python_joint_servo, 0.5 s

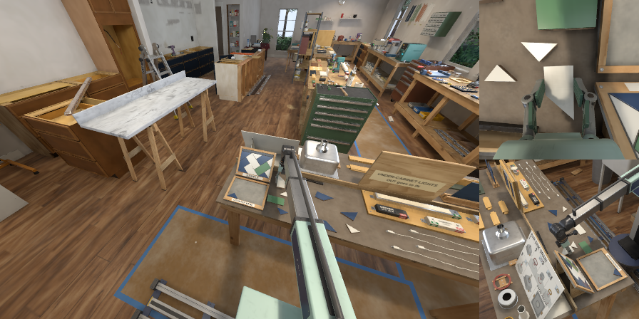R joints -10 82 205 185 1 -100 10, 807 146 847, -31 -3 -95, -1 100 -3, 52. Torso joints 688. Base. Camera 35 196 1685, 71 23 -66, 31 -95 0
arm.servo_j([-0.182, 1.435, 0.205, 0.185, 0.026, -1.753, 0.177])
arm.gripper.move(0.052)
torso.move(0.688)
base.move(0.000, 0.000, 0.000)

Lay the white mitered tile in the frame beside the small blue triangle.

arm.servo_j([-0.250, 1.477, 0.163, 0.143, 0.047, -1.570, 0.849])
arm.gripper.move(0.043)
